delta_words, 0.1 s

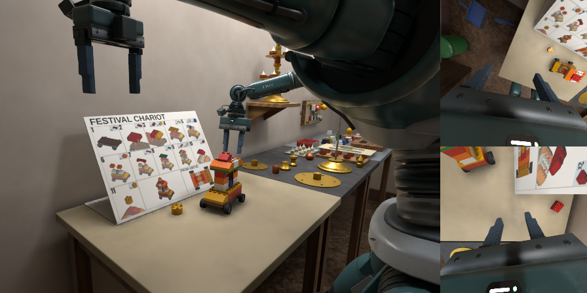R 52 218 977, -8 99 -15, -88 0 48, 46. L -192 -1 490, -1 100 1, 48 0 88, 88. Base. Camera 346, 1 21 98, 100 -3 0

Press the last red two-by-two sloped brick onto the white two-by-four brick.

R left 3 down 3 away 2 tipaway 0 L left 3 down 2 away 3 tipaway 0 B538501498
